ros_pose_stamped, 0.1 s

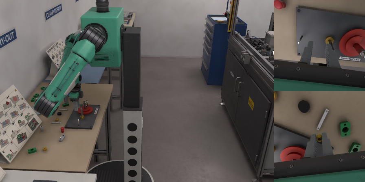R 349 -75 73, 1 1 -100, 58 -82 -1, 13. L 233 82 112, 0 0 -100, -5 -100 0, 29. Base. Camera -230 1693 1009, 4 -90 -43, -100 -5 1
right_pose: {position: {x: 0.3487, y: -0.0747, z: 0.0733}, orientation: {x: -0.953, y: -0.302, z: -0.005, w: 0.005}}
right_gripper: {position: 0.0127}
left_pose: {position: {x: 0.2332, y: 0.0817, z: 0.1118}, orientation: {x: 1.000, y: -0.024, z: -0.002, w: 0.001}}
left_gripper: {position: 0.0292}
base: {forward: 0.0000, left: 0.0000, turn_left: 0.000}

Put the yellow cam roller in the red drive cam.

right_pose: {position: {x: 0.2947, y: -0.0812, z: 0.0788}, orientation: {x: -0.942, y: -0.335, z: -0.004, w: 0.005}}
right_gripper: {position: 0.0000}
left_pose: {position: {x: 0.2348, y: 0.1041, z: 0.1032}, orientation: {x: 1.000, y: -0.024, z: -0.003, w: -0.002}}
base: {forward: 0.0001, left: 0.0000, turn_left: 0.000}
